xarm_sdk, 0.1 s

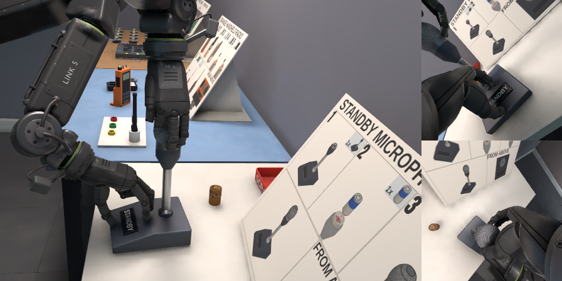R 478 -6 196, -7 44 -90, 14 -89 -44, 44, tips 10 12 104, 21 68 105, 6 69 105, -9 36 47, -18 35 43. L 413 -12 37, 27 4 -96, -96 3 -27, 45, tips 12 -10 105, 20 -67 106, 5 -68 105, -8 -34 55, -18 -33 50. Base. Camera 427 -625 448, 17 90 -40, 98 -15 8
right.set_servo_cartesian([478.1, -5.8, 196.1, -153.7, -0.1, 8.7])
right.set_gripper_position(461)
right.move_thumb(9.7, 11.9, 104.3)
right.move_index(21.4, 67.7, 105.4)
right.move_middle(5.9, 68.8, 105.3)
right.move_ring(-8.9, 36.1, 46.7)
right.move_little(-18.3, 35.0, 43.1)
left.set_servo_cartesian([413.1, -12.4, 37.0, -164.6, 2.5, -91.3])
left.set_gripper_position(471)
left.move_thumb(12.2, -10.2, 104.6)
left.move_index(19.7, -67.4, 105.5)
left.move_middle(5.2, -67.5, 105.3)
left.move_ring(-8.5, -34.2, 55.1)
left.move_little(-18.2, -33.0, 49.7)
base.move(0.0, 0.0, 0.0)

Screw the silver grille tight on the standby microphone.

right.set_servo_cartesian([477.3, -6.5, 196.5, -154.2, -0.1, -0.8])
right.set_gripper_position(302)
right.move_thumb(16.7, 46.9, 93.3)
right.move_index(18.4, 48.7, 101.4)
right.move_middle(4.9, 49.8, 100.3)
right.move_ring(-9.1, 36.3, 46.3)
right.move_little(-17.9, 35.0, 43.2)
left.set_servo_cartesian([413.5, -11.4, 32.0, -165.3, 2.7, -91.2])
left.set_gripper_position(462)
left.move_thumb(13.1, -11.2, 104.5)
left.move_index(20.5, -67.4, 105.3)
left.move_middle(5.3, -66.9, 106.3)
left.move_ring(-8.5, -34.3, 54.7)
left.move_little(-17.9, -33.1, 49.0)
base.move(0.0, 0.1, 0.0)
